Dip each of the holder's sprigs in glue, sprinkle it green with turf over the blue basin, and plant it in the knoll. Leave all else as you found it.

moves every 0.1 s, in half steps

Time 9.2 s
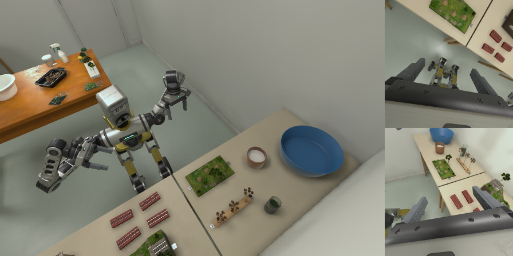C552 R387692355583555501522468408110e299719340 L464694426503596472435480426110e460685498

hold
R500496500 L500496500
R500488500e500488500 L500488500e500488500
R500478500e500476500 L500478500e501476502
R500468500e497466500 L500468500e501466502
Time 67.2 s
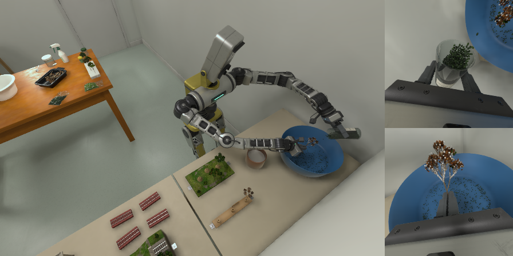C552 R649748397587547516518499402002e529716395 L676705388551552432525567570057e631695493

L497498520500500497500
L534500512
L509502516
L464498522499500498500
L482496519
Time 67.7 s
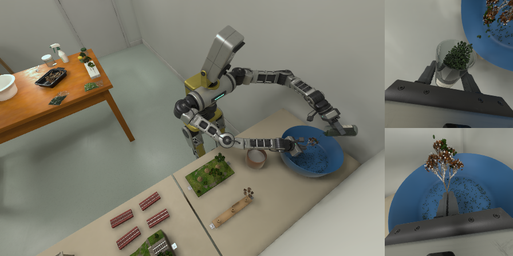C552 R649748397587547516518499402002e529716395 L673705393552551432526567570057e632695499

L519498508
L495502506500500500500
L454500512
L473496508500500497500
L514498495
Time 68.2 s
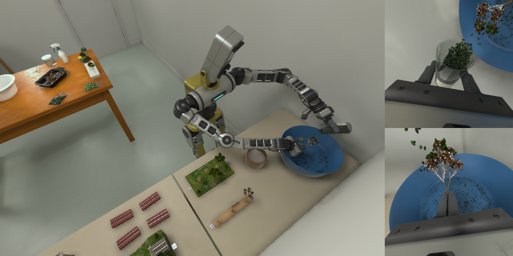C552 R649748398587547516518499402002e529716395 L669704395553551432527566570057e632695502

L492502493500500500500
L453502498
L477498493
L518498481499500498500
L501500482
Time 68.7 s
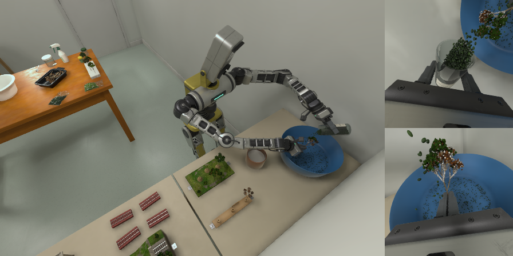C552 R649748398587547516518499402002e529716395 L668704393553550432527566570057e631695499

L464500489
L488498484500500497500
L533500477
L517500482
L478498491e500492497
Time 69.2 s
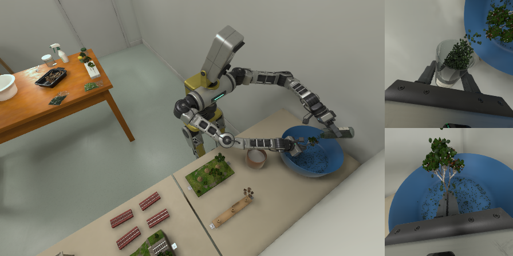C552 R649748397587547516518499402002e529716395 L668705388553550432528566570057e631696495

L503496490499500498500
L549498488500500500500
L542508496501500512500
L509512508504500522500
L496512515506500528500
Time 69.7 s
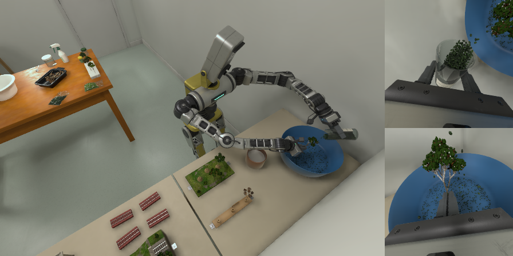C552 R649748397587547516518499402002e529716395 L673705387551553432524567570057e631694492

L501516514506500531500
L502518513506500531500
L501516512505500526500
L499508508502500516500
hold
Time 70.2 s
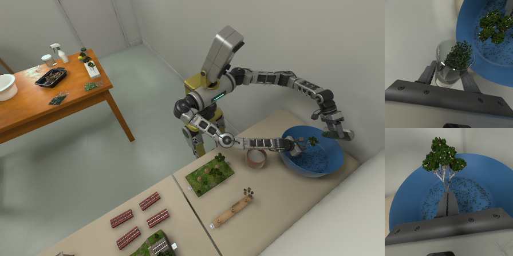C552 R649748397587547516518499402002e529716395 L672709390534568435506568573057e631693491

hold
hold
hold
hold
hold
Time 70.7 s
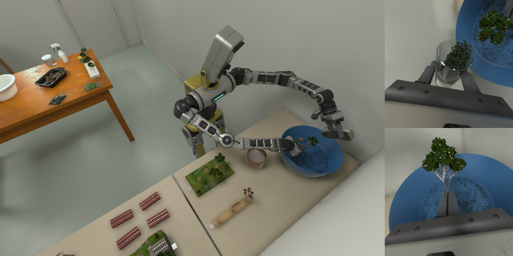C552 R649748397587547516518499402002e529716395 L672709390534568435506568573057e631693491

hold
L500500500
hold
hold
hold
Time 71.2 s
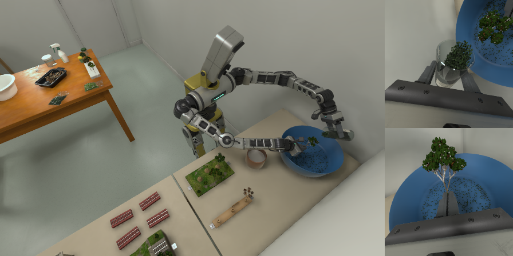C552 R649748397587547516518499402002e529716395 L672710390534568435506568573057e631693491

hold
R488484487502498503500 L495496494498496511500
R472468473503494508500e479482459 L489490486497492522500
R454452459507490510500 L482484476497488530500
R441444455511486512500 L477482473498484537500
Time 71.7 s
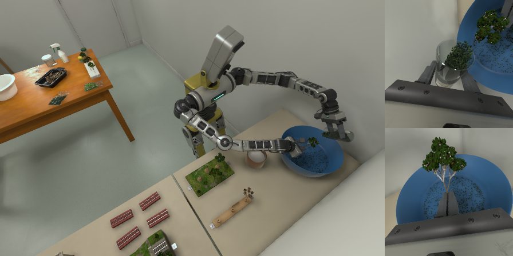C552 R643742392584550520521503402002e525714387 L670708388528571435492569572057e631692487

R426444456514484509500 L474480472496482541500
R418448462516484505500 L474480472496482541500
R412452466518484501500 L471480475497484542500
R407456470522484499500e425510451 L468478474497484542500
R402464474521484494500 L465478474499486541500
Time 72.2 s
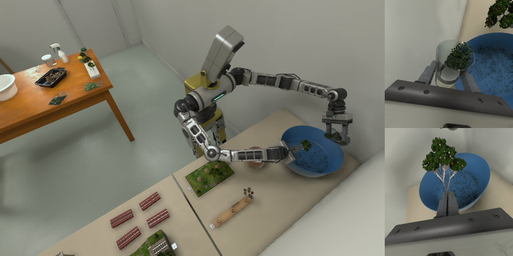C552 R621728382578549539534519408002e508714372 L663702380508576436454560566057e627687475

R400470478521484491500 L464478472500486543500
R398474482522486489500 L462478473500486543500
R398478485519488485500 L463480475500488540500
R395482487518488484500 L471484482500492530500
R393484488517490482500 L479488489499494521500
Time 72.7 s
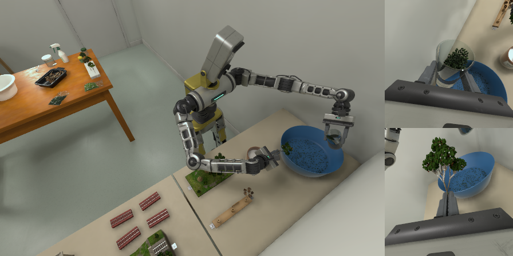C552 R593721376577532556548530417002e485723366 L653697373487576436429538559057e622682464

R394486490512492483500 L489494496498496511500
R396490491510492483500
R394492493507494482500e408518514
R394494493504494482500e406512519
R392496494502496483500
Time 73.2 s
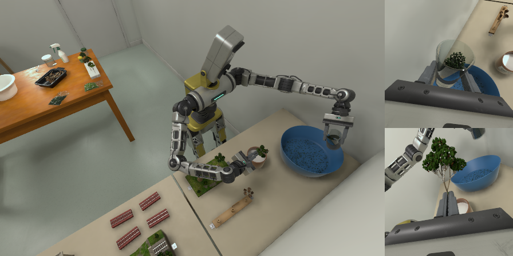C552 R564718374577516562557528423002e459729369 L652696373484574435426535557057e622682463

R392498494499496486500
R394498495496496488500
R393500498494496489500
R392502499490496490500
R392506499488496491500
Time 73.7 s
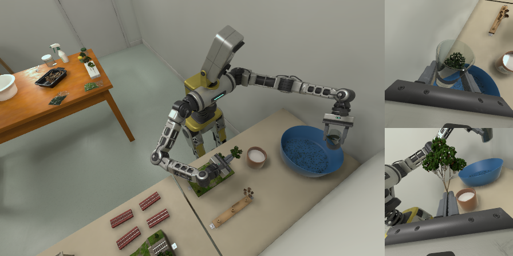C552 R535718373576510564562518423002e434726377 L652696373484574435426535558057e622682463

R394514503485494494500
R398524507482492496500e434474542
R408544514480492500500e448488547
R421568522482492503500
R441584522485496504500
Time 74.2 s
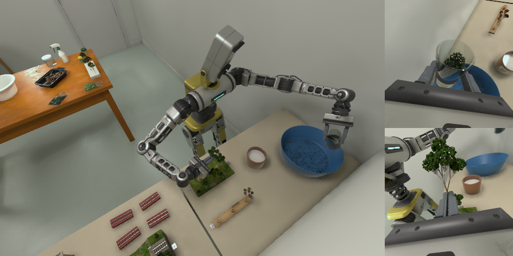C552 R510727376573519566566504425002e417719389 L652696373485574435426535557057e622682463

R460594517488500504500
R478596507490506503500
R490590497491510502500
R496572495494508499500
R498552497497504500500
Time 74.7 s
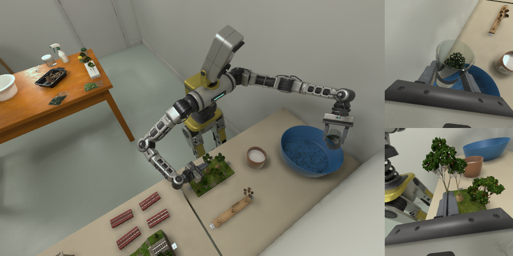C552 R504751377575525561563499422002e415726397 L652696373485574435426535557057e622682464

R499526498498502501500
R500508500
hold
hold
hold
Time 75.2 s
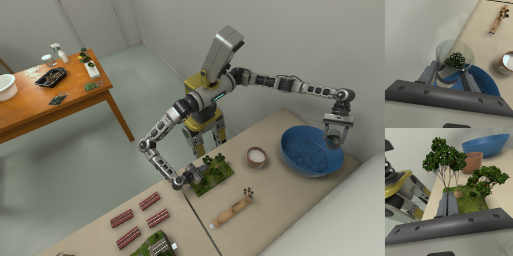C552 R504754377576526560562498422002e415727398 L652696373485574435426535557057e622682464

hold
hold
R502502499
R500506497
R502510496
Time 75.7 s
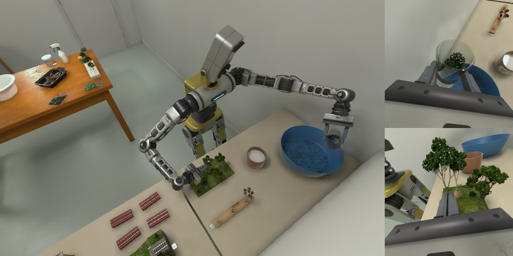C552 R504755377576526560562498422002e416727398 L652696373485574435426535557057e622682464

R500512497
R500512500
R500510500
R500510500
R500512500
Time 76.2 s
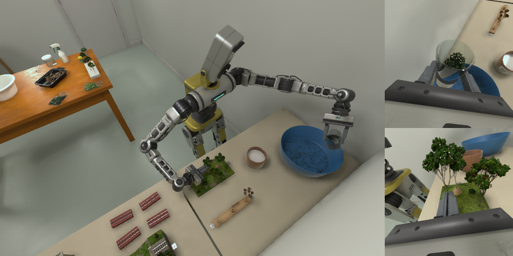C552 R504758376576526560562498422002e417729398 L652696373485574435426535557057e622682464

R500512500
R500512500
R500512500
R500510500
hold
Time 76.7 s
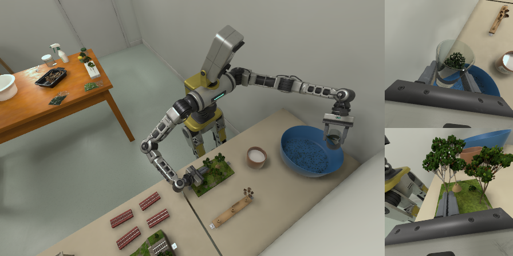C552 R504761377576526560562498422002e418730398 L652696373485574435426535557057e622682464

hold
hold
hold
R500502500500500500520
R498502497500500500521
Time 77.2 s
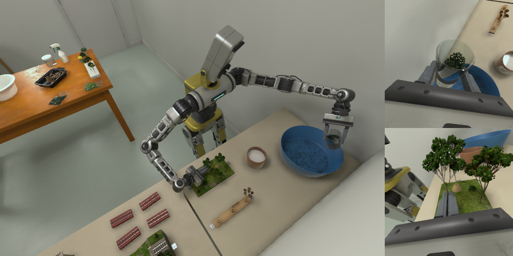C552 R504761377576526560562498422007e418730398 L652696373485574435426535557057e622682464

R481498485
R461490469500502500503
R451478455499504498500
R453462445499506496500
R478438441498508491500
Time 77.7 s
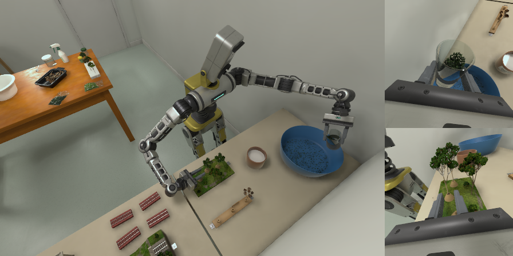C552 R494756367578525557560497420026e416726396 L652696373485574435426535557057e622682464

R506418442498508487500
R533412447501510484500
R551416451501514484503
R570432457504516485500
R585454460505518486500
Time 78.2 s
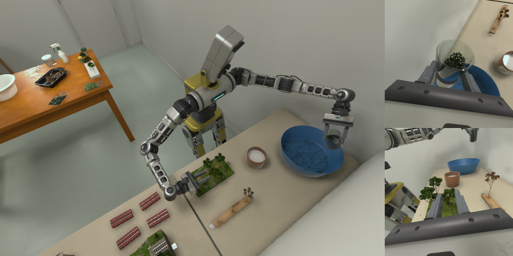C552 R504735353586514548550490414029e421726389 L652696373485574435426535557057e622682464

R595486456507520492500
R594518451507522500500
R584546449506524505500
R573568450506524511500
R565580453505522514500
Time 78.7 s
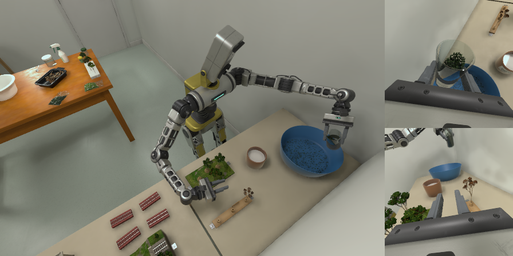C552 R528741340594512531532495405029e436734383 L652696373485574435426535557057e622682464

R561586454504520515500
R555582456499518516500
R548576461499518516500
R537560469500514513500
R525544481500510510500
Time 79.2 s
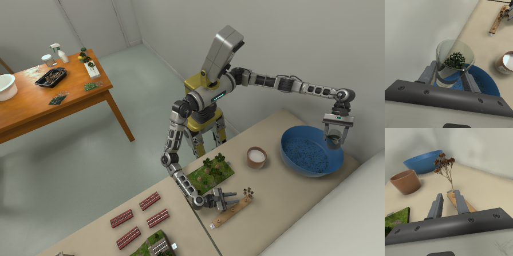C552 R542760330596523517517500402029e449739380 L652696373485574435426535557057e622682464

R513524490
R503508498
hold
hold
hold
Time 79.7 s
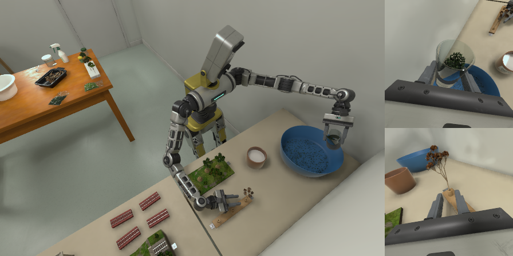C552 R543763328596526515515500401029e451739380 L652696373485574435426535557057e622682464

R517502502501500502496
R535504506
R543504507503500500500
R543506507503500500496e527502492
R540504507503500500500e524500492
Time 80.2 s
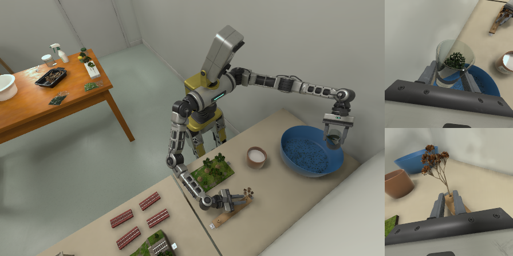C552 R552764330595526515515502401021e456740379 L652696373485574435426535557057e622682463

R534504505
R520502503
hold
hold
R498500501500500500496
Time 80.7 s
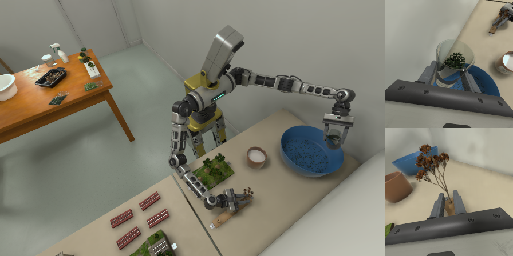C552 R557765330595526515515503401021e460740378 L652696373485574435426535557057e622682463

hold
R499500498500500500496
hold
R500500500500500500497
hold
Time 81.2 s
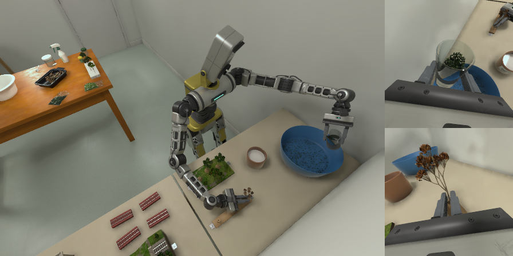C552 R556765330595526515515503401009e460740378 L652696373485574435426535557057e622682463

R500500500500500500497
R500500500
R501500502500500500497
hold
hold
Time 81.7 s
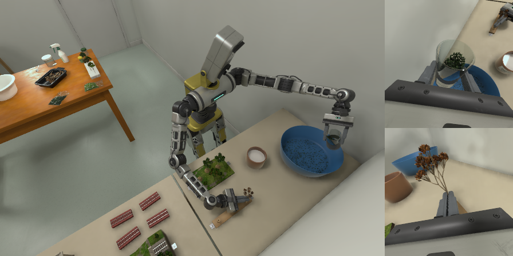C552 R556765330595526515515503401001e460740378 L652696373485574435426535557057e622682463

R500478503500498500500
R500454503500496500500
R501426504498494497506
R502436509495492504500 L498496501500500500500
R518446524487484512500
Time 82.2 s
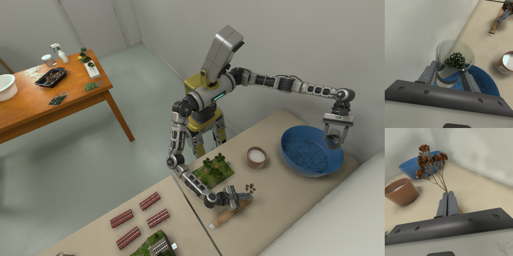C552 R557753331594527519519502402002e457736375 L652696373485574435426535557057e622681463

R530454543477476523500
R536462551468472527500
R539472548463472531500
R539478545460474530500
R538480544459474529500
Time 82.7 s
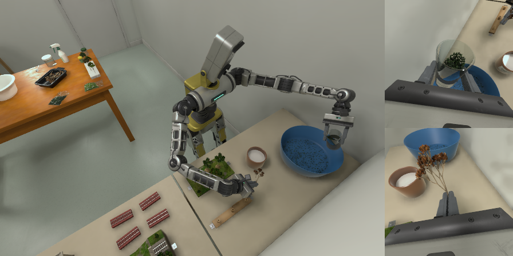C552 R566744344578557527544481412002e463726366 L652696372485575435426535558057e622681463

R536482541458476527500
R535482539456476528500
R533482540456478528500
R532484539455480527500
R529484538453480523500
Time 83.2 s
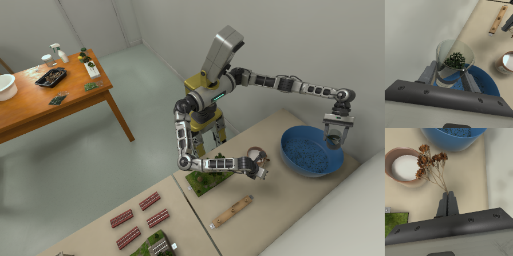C552 R576739355555583512568464436002e478715362 L652696372485575435426535558057e622681463

R526484538451480522500e554458495
R523484537451482522500
R521486537452482519500
R518486537451482515500
R517486535450480513500
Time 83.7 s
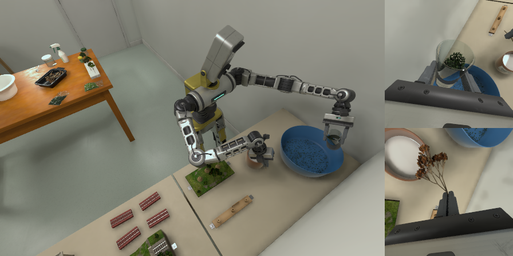C552 R582735365539589478584455469002e492705362 L652696372484575435426535558057e622681463

R515488534450480513500
R514488532448480511500
R511488532449478509500
R510488530450478507500e534474512
R508490527449476506500e527474509
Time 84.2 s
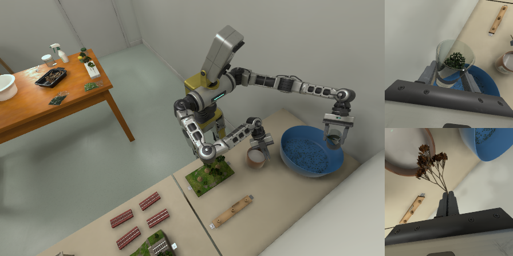C552 R585731374539574445591458509002e503699365 L652696372484575435426535558057e622681463

R506490528451474505500e520478507
R505490526452472503500 L500500500
R504490525452472503500
R502490526452470503500
R499488526452470503500
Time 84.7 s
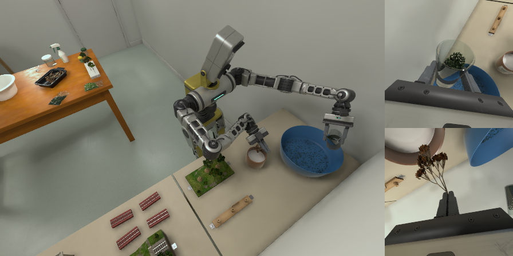C552 R587728381555545430584475549002e508694367 L652696372484575435426535558057e622681463

R494490525455470504500e508472504
R493490523458472504500
R495492519467478503500
R495494514477484503500
R498498507488492501500
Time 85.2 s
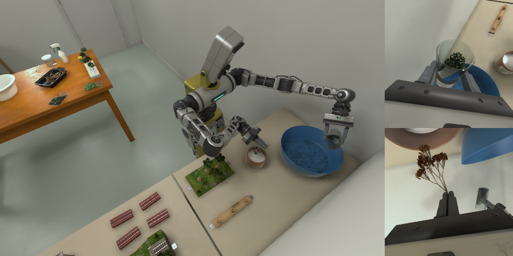C552 R585726387570523432570499572002e509688368 L652696372484575435426535558057e621682463

hold
R500500500500500500500
hold
R499504498
R499518498
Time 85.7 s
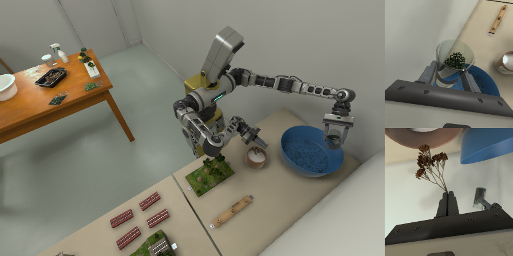C552 R585726387571522433569500573002e509688368 L652696372484575435426535558057e621682463

R502536499
R500554500e510526507
R500564500500498500500
R500566500
R500564500
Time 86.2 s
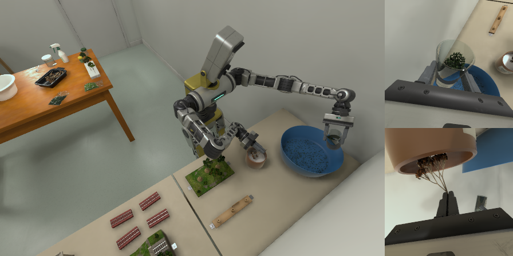C552 R585740387571521433568500573002e511696369 L652696373484575435426535558057e621682463

R500552500500498500500e508528511
R500536500
R500518500
R500502500
R500476500
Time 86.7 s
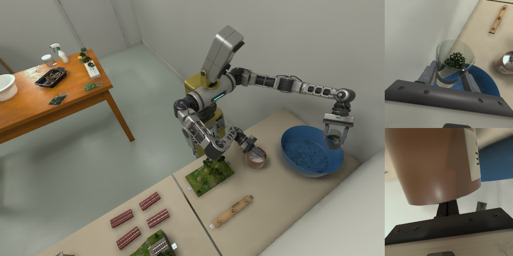C552 R585749386572521434568500574002e512701370 L652696372484575435426535558057e622681463

R500452500
R500438500500498500500e493458490
R500430500e488454487
R500430497504498502500e481454485
R500436493511498504500e475454484 Le499502498
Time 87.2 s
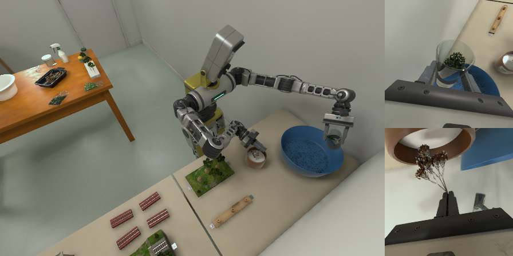C552 R585732386573523435567499574002e509691367 L652696373484575435426535558057e622681463

R498456487520500507500e465462481
R497478480530500510500e457472480
R499496478534500509500
R501506482536500508500
R505510484536502505500
